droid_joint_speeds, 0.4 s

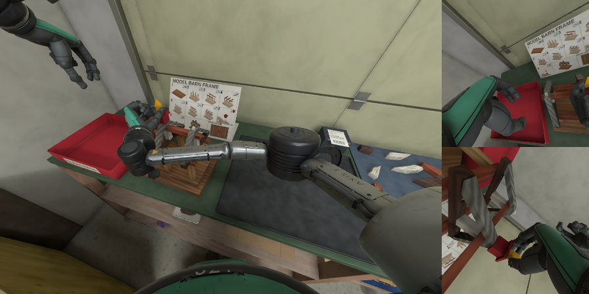R joints 72 -4 -91 88 -18 -81 -2, 532 162 311, 90 -44 0, 44 90 -5, 11, tips 12 35 125, 22 61 127, 4 60 126, -10 40 66, -22 39 60. L joints 82 60 -49 96 68 -91 28, 538 320 416, 0 0 -100, -100 0 0, 37, tips 15 -21 125, 23 -73 126, 6 -72 125, -10 -40 67, -22 -39 59. Torso joints 356. Base. Camera 95 -7 576, 69 -6 -72, -9 -100 0

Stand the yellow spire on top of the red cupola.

[0.00, -0.01, 0.01, -0.02, 0.03, -0.01, -0.02, 1.00, 0.000, 0.000, 0.000, 0.000, 0.000, 0.000, 0.000, 0.000, 0.000, 0.000, 0.000, 0.000, 0.000, 0.000, 0.000, 0.00, 0.00, 0.00, 0.00, 0.00, 0.00, 0.00, 0.62, 0.000, 0.000, 0.000, 0.000, 0.000, 0.000, 0.000, 0.000, 0.000, 0.000, 0.000, 0.000, 0.000, 0.000, 0.000, 0.000, 0.000, 0.000, 0.000]
